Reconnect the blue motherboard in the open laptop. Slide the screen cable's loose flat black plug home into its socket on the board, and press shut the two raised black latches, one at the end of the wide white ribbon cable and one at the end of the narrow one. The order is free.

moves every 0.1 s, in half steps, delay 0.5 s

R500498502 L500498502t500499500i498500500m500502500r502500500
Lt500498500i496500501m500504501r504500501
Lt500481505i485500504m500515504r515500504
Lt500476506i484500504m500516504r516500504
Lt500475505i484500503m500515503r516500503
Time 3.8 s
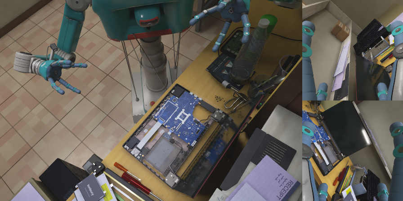C562 R414651358594508466469476408126t500427623i572500623m500572623r428500623e367699425 L533603357443507418418505557126t500573623i573500623m500427623r427500623e616638431

Lt500472500i484500502m500511501r516500502
Lt500470495i484500501m500508500r516500501
Lt500470492i484500500m500507500r516500500
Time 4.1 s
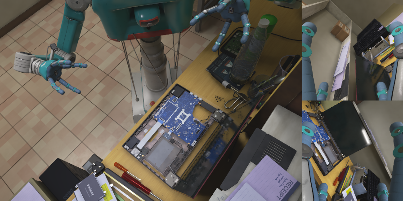C562 R414651358594508466469476408126t500427623i572500623m500572623r428500623e367699425 L533603357443507418418505557126t500572623i571500623m500429623r429500623e616638431

Lt500472487i484500499m500506499r516500499
Lt500474484i486500499m500506499r514500499
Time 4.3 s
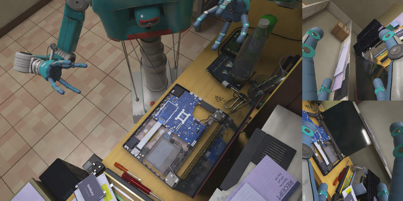C562 R414651358594508466469476408126t500427623i572500623m500572623r428500623e367699425 L533603357443507418418505557100t500554628i559500627m500441627r441500627e616638431

Lt500478483i488500499m500505499r512500499
Lt500483486i489500499m500505499r511500499
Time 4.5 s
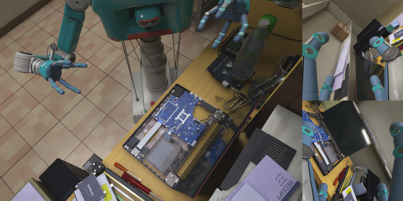C562 R414651358594508466469476408126t500427623i572500623m500572623r428500623e367699425 L533603357443507418418505557077t500537629i551500628m500447627r449500628e616638431

Lt500486488i489500499m500505499r511500499
Lt500488489i489500498m500505498r511500498
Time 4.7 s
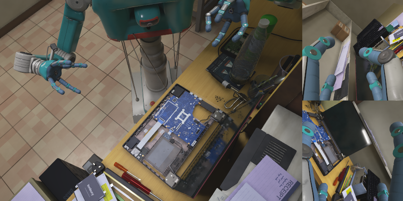C562 R414651358594508466469476408126t500427623i572500623m500572623r428500623e367699425 L533603357443507418418505557054t500518623i541500628m500451627r459500628e616638431

Lt500488485i489500498m500504498r511500498
L500496502t500492485i489500497m500504498r511500497
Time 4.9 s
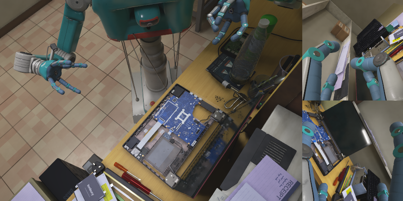C562 R414651358594508466469476408126t500427623i572500623m500572623r428500623e367699425 L533603357443507418418505557034t500502613i533500627m500455626r467500627e616638431

L500494502t500495491i491500498r509500498
Lt500499494
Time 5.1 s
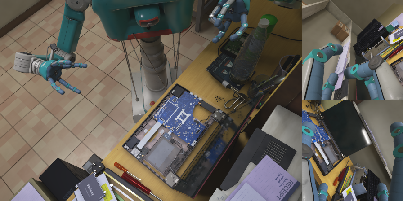C562 R414651358594508466469476408126t500427623i572500623m500572623r428500623e367699425 L533603357443507418418505557021t500491604i527500627m500457626r473500627e616638431

Lt500500496
Lt500500497
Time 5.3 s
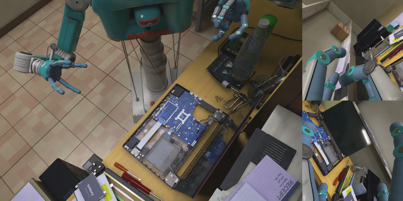C562 R414651358594508466469476408126t500427623i572500623m500572623r428500623e367699425 L533603357443507418418505557012t500485600i522500626m500460625r478500626e616638431

Lt500500499
Le501492504
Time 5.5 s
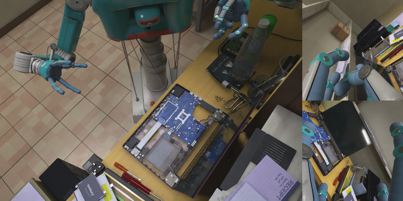C562 R414651358594508466469476408126t500427623i572500623m500572623r428500623e367699425 L533603357443507418418505557002t500478588i514500624m500463623r486500624e616638431

Lt500500501e510466522
Re500500500 L499496504e515444537
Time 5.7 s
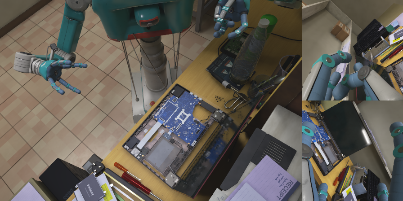C562 R414651358594508466469476408126t500427623i572500623m500572623r428500623e367699425 L533603357443507418418505557000t500477585i511500624m500463623r489500624e616638431

R500496502 Lt500500501e511438539
Lt500500501e509442538
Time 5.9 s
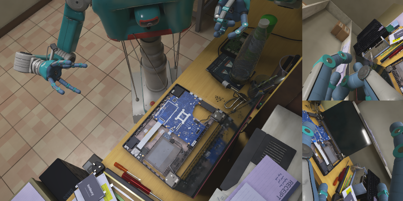C562 R414651358594508466469476408126t500427623i572500623m500572623r428500623e367699425 L533603357443507418418505557000t500477583i510500623m500463623r490500623e616638431

Le504446533
Le501452529
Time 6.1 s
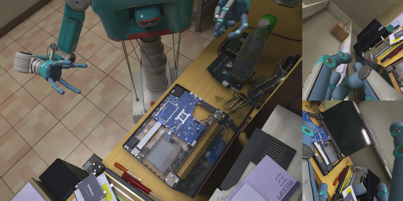C562 R414651358594508466469476408126t500427623i572500623m500572623r428500623e367699425 L533603357443507418418505557000t500477583i510500623m500463623r490500623e616637431

Le498456524
Le498462522
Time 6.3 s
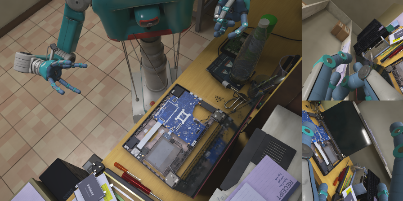C562 R414651358594508466469476408126t500427623i572500623m500572623r428500623e367699425 L533602357443507418418505557000t500477584i510500623m500463623r490500623e618631435

Le496464520
Le495470515
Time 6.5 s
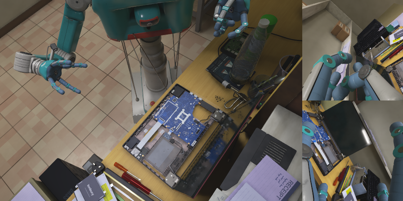C562 R414651358594508466469477408126t500427623i572500623m500572623r428500623e367699425 L533603357443507418418505557000t500477584i510500623m500463623r490500623e619624439

Le495474513
Le495474513
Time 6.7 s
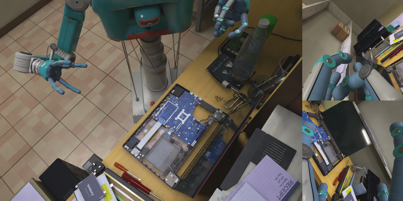C562 R414651358594508466469476408126t500427623i572500623m500572623r428500623e367699425 L533603357443507418418504557000t500477585i510500623m500463623r490500623e619619442

Le494476511
Le494476511
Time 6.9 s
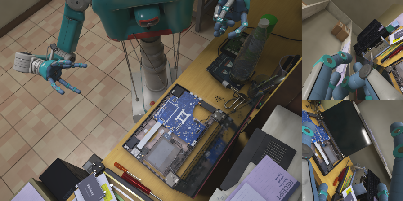C562 R414651358594508466469476408126t500427623i572500623m500572623r428500623e367699425 L533603357443507418418504557000t500477585i510500623m500463623r490500623e618615445

Le494478509
Le494480509
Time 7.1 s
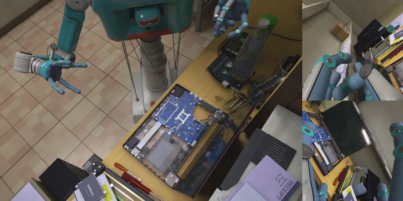C562 R414651358594508466469476408126t500427623i572500623m500572623r428500623e367699425 L533603357443507418418504557000t500477585i510500623m500463623r490500623e618611446

Le494482509
Le494482509
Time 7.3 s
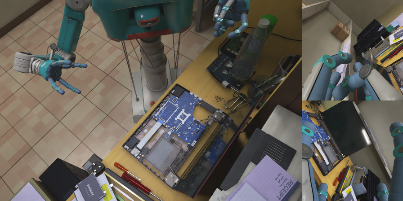C562 R414651358594508466469476408126t500427623i572500623m500572623r428500623e367699425 L533603357443507418418504557000t500477585i510500623m500463623r490500623e617608448

Le495482507
hold
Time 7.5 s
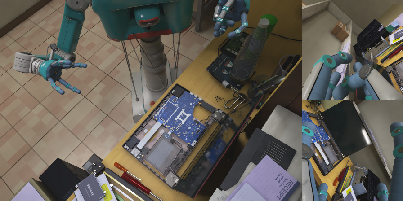C562 R414651358594508466469476408126t500427623i572500623m500572623r428500623e367699425 L533602357443507418418504557000t500477585i510500623m500463623r490500623e617606449

hold
hold
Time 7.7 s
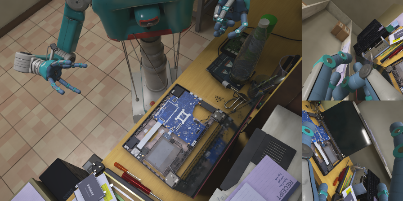C562 R414651358594508466469476408126t500427623i572500623m500572623r428500623e367699425 L533603357443507418418504557000t500477585i510500623m500463623r490500623e616603450

hold
hold
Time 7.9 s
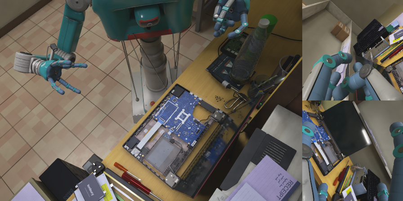C562 R414651358594508466469476408126t500427623i572500623m500572623r428500623e367699425 L533603357443507418418504557000t500477585i510500623m500463623r490500623e615601451

hold
L501502496500500498500
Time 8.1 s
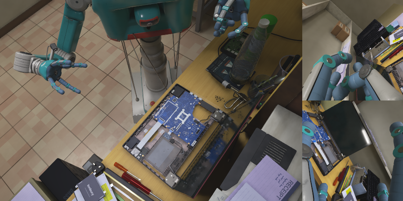C562 R414651358594508466469476408126t500427623i572500623m500572623r428500623e367699425 L533602357443507418418504557000t500477585i510500623m500463623r490500623e615600451

L501510486505496497500
L499520471509494496500
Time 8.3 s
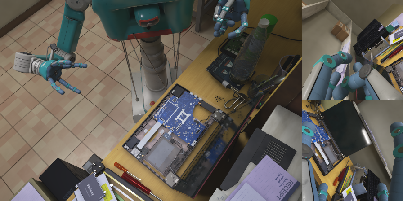C562 R414651358594508466469476408126t500427623i572500623m500572623r428500623e367699425 L533603357443507418418504557000t500477585i510500623m500463623r490500623e615600451

L498532459512492492500
L497546449516488489500
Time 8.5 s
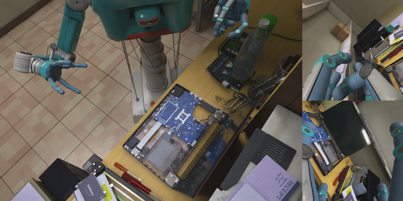C562 R414651358594508466469476408126t500427623i572500623m500572623r428500623e367699425 L533603357443507418418504557000t500477585i510500623m500463623r490500623e615600451

L497560440521484486500
L496574436526484482500
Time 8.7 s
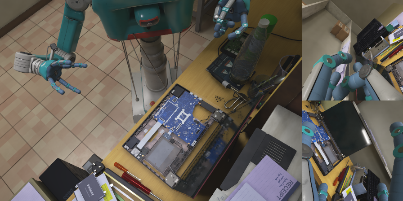C562 R414651358594508466469476408126t500427623i572500623m500572623r428500623e367699425 L533603356444508418418505557000t500477585i510500623m500463623r490500623e615600451

L494588436529484477500e457490425
L493600442530484471500
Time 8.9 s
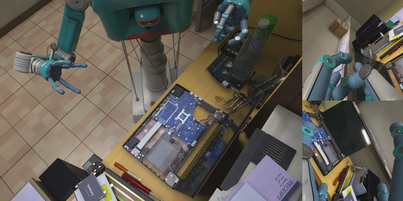C562 R414651358594508466469476408126t500427623i572500623m500572623r428500623e367699425 L533606352446513417416504555000t500477585i510500623m500463623r490500623e614599448

L492610448533484467500
L492616458535484466500
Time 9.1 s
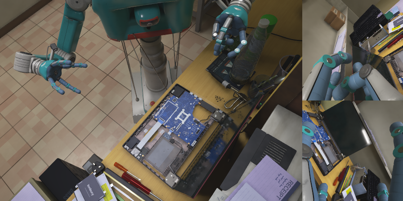C562 R414651358594508466468476408126t500427623i572500623m500572623r428500623e367699425 L533613346451521415414504551000t500477585i510500623m500463623r490500623e611597443

L491618470538486462500
L489618482538490460500
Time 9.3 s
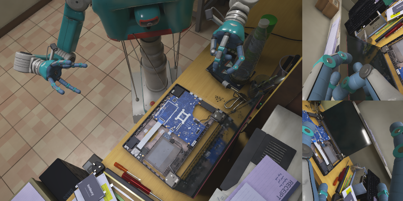C562 R414651358594508466468476408126t500427623i572500623m500572623r428500623e367699425 L532622339458533415411506546000t500477585i510500623m500463623r490500623e607595436

L489614494538492460500
L489606506538494460500
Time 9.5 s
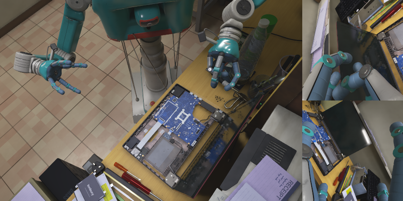C562 R414651358594508466468476408126t500427623i572500623m500572623r428500623e367699425 L532634332468547418410511542000t500477585i510500623m500464623r490500623e602595427

L487592516536498462500
L486582522533500466500e421524455
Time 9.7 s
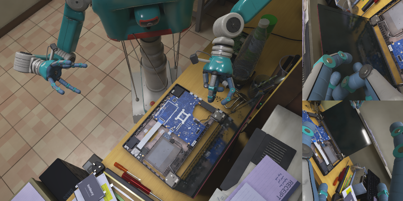C562 R414651358594508466468476408126t500427623i572500623m500572623r428500623e367699425 L531648328480562424409517539000t500477585i510500623m500464623r490500623e595594418

L485570524530500469500e422522463
L485558526528502473500e430524471
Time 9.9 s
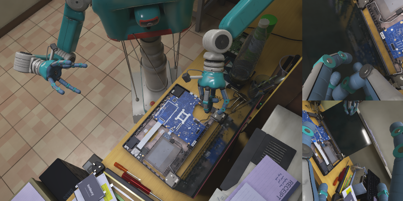C562 R414651358594508466468476408126t500427623i572500623m500572623r428500623e367699425 L530662326493575434412526539000t500477585i510500623m500464623r490500623e586595410

L485546526523502478500e445522479
L488534522518502481500e454522483
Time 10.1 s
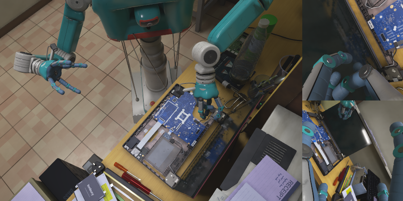C562 R414651358594508466468476408126t500427623i572500623m500572623r428500623e367699425 L529674328506584446415533542000t500477585i510500623m500464623r490500623e577598403

L490524519515502487500e465516489
L493514513510500492500
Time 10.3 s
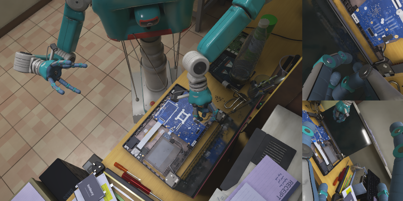C562 R414651358594508466468476408126t500427623i572500623m500572623r428500623e367699425 L528683330517589457420538546000t500477585i510500623m500464623r490500623e568601398

L497504507
hold
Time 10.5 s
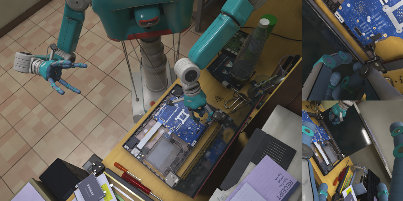C562 R414651358594508466468477408126t500427623i572500623m500572623r428500623e367699425 L527688332523590464423540550000t500477585i510500623m500464623r490500623e561603394

hold
hold
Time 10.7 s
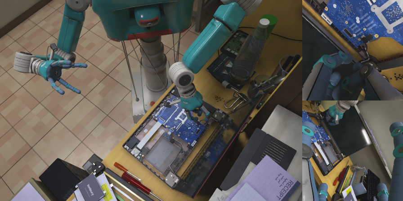C562 R414651358594508466468476408126t500427623i572500623m500572623r428500623e367699425 L525693336531591471427542555000t500477585i510500623m500464623r490500623e555606392

hold
L504510499
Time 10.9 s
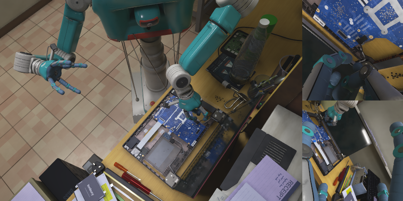C562 R414651358594508466468477408126t500427623i572500623m500572623r428500623e367699425 L525695337533591474428542556000t500477585i510500623m500464623r490500623e553607392

L507526497
L509536498
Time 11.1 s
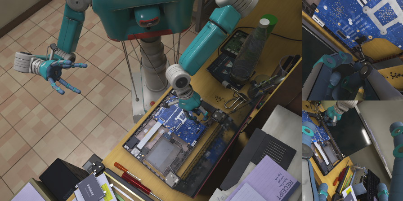C562 R414651358594508466469476408126t500427623i572500623m500572623r428500623e367699425 L525695337533591474428542556000t500477585i510500623m500464623r490500623e552607392

L506538499
L504536499
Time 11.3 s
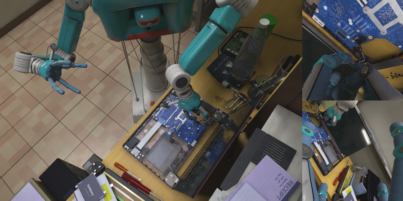C562 R414651358594508466469476408126t500427623i572500623m500572623r428500623e367699425 L525695337533591474428542556000t500477585i510500623m500464623r490500623e552607392

L504530501
L502516502
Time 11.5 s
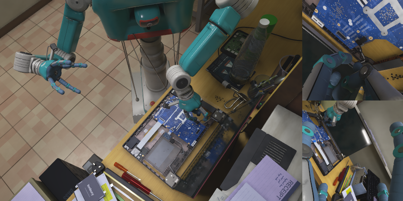C562 R414651358594508466469476408126t500427623i572500623m500572623r428500623e367699425 L525697336533591474428542556000t500477585i510500623m500464623r490500623e552608391

hold
hold
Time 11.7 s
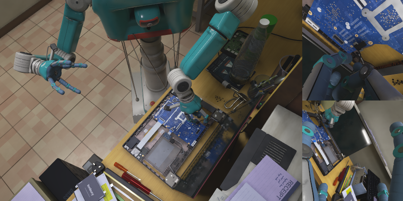C562 R414651358594508466469476408126t500427623i572500623m500572623r428500623e367699425 L526701336533591474428542556000t500477585i510500623m500464623r490500623e552610390

hold
L500498500
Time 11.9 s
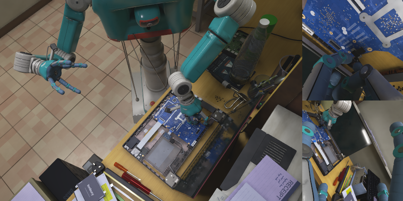C562 R414651358594508466469476408126t500427623i572500623m500572623r428500623e367699425 L527705336533591474428542556000t500477585i510500623m500464623r490500623e552613390

L502500500
L502502500
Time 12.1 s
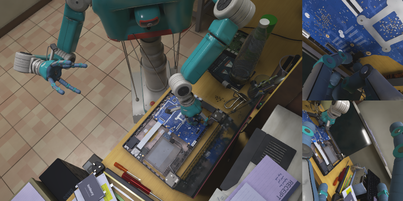C562 R414651358594508466469476408126t500427623i572500623m500572623r428500623e367699425 L527707336533591474428542556000t500477585i510500623m500464623r490500623e552615389

L500502500
hold
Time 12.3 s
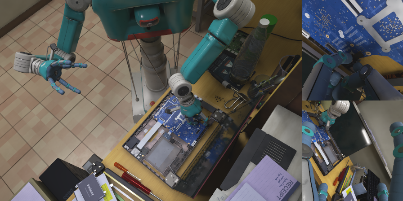C562 R414651358594508466469476408126t500427623i572500623m500572623r428500623e367699425 L527707336533591474428542556000t500477585i510500623m500464623r490500623e552615389

L500500502
L500502502
